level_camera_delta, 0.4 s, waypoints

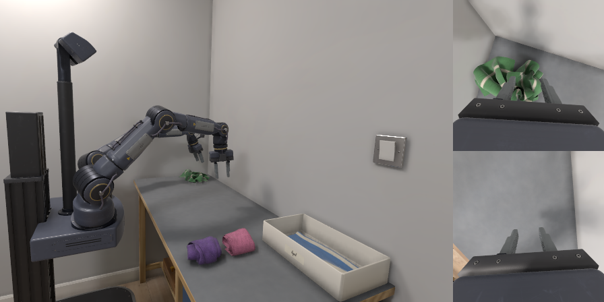R -7 299 1241, 11 99 2, 97 -11 21, 44. L -172 325 1765, 31 91 25, 62 0 -78, 55. Base. Camera 1231, 1 14 99, 100 -4 0

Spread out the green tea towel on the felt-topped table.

R500500500 L508532458494453504489 B500500500
